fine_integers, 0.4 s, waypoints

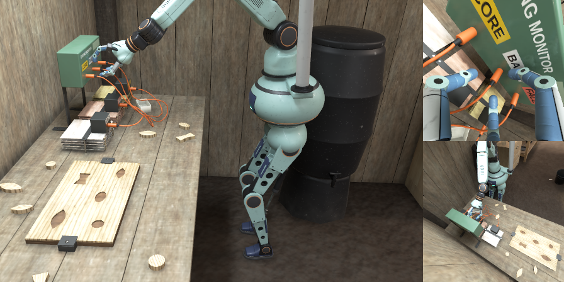R 711 181 1047, 79 -10 -61, 20 -89 40, 60, tips 0 -39 145, 32 18 145, -33 19 146. Base. Camera 326 1684 1529, -3 -88 -47, -100 2 3
71078,18055,104700,25308,5200,12082,6017,0,-3903,14495,3207,1819,14519,-3349,1870,14597,0,0,0

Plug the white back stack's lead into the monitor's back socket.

71010,18096,104821,25305,5204,12085,8266,0,-4903,14595,4415,2561,14679,-4241,2447,14641,17,7,0
